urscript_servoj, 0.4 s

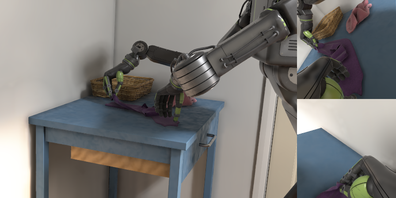R joints 29 31 -1 70 53 -68 -6, 578 -351 849, -2 36 -93, 100 3 -1, 0, tips 15 37 125, 21 51 126, 3 50 125, -12 47 122, -27 49 110. L joints 55 15 -92 106 35 -55 32, 337 -122 834, 2 -3 -100, -41 91 -3, 42, tips 15 -18 124, 21 -75 125, 4 -75 125, -12 -76 122, -28 -78 109. Torso joints 462. Base. Camera 380 1220 1174, 3 -98 -21, -100 -4 6
servoj([0.4999, 0.5327, -0.0169, 1.2300, 0.9164, -1.1788, -0.1119]) # right
rq_move(255) # right
set_thumb([0.015, 0.037, 0.125]) # right
set_index([0.021, 0.051, 0.126]) # right
set_middle([0.003, 0.050, 0.125]) # right
set_ring([-0.012, 0.047, 0.122]) # right
set_little([-0.027, 0.049, 0.110]) # right
servoj([0.9646, 0.2562, -1.6032, 1.8450, 0.6068, -0.9552, 0.5642]) # left
rq_move(143) # left
set_thumb([0.015, -0.018, 0.124]) # left
set_index([0.021, -0.075, 0.125]) # left
set_middle([0.004, -0.075, 0.125]) # left
set_ring([-0.012, -0.076, 0.122]) # left
set_little([-0.028, -0.078, 0.109]) # left
set_torso([0.462])
set_base([0.000, 0.000, 0.0000])

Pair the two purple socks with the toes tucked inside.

set_thumb([0.022, 0.081, 0.098]) # right
set_index([0.018, 0.024, 0.112]) # right
set_middle([0.005, 0.038, 0.118]) # right
set_little([-0.028, 0.049, 0.110]) # right
servoj([0.9363, 0.2531, -1.6155, 1.8059, 0.5812, -0.9196, 0.5527]) # left
set_middle([0.004, -0.076, 0.125]) # left
